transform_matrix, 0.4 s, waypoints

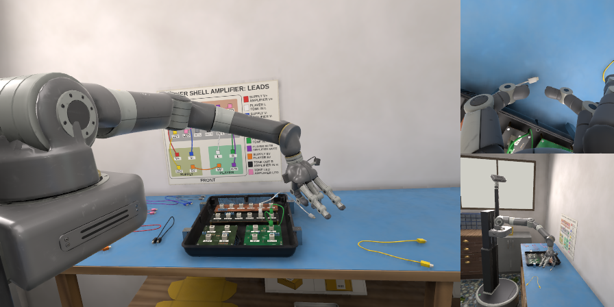R 755 -223 50, 10 -26 -96, -62 -77 14, 26, tips 0 -26 158, 30 124 157, 0 24 160, -30 124 158. Base. Camera -128 -424 437, 85 50 -19, 49 -87 -8
matrix: 0.774 -0.625 0.103 0.755 -0.586 -0.768 -0.257 -0.223 0.240 0.138 -0.961 0.050; gripper: 0.026; thumb: 0.000 -0.026 0.158; index: 0.030 0.124 0.157; middle: 0.000 0.024 0.160; ring: -0.030 0.124 0.158
base: 0.000 0.000 0.000

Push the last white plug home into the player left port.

matrix: 0.824 -0.552 0.126 0.756 -0.513 -0.822 -0.246 -0.224 0.240 0.139 -0.961 0.042; middle: 0.000 0.023 0.160; ring: -0.030 0.124 0.157
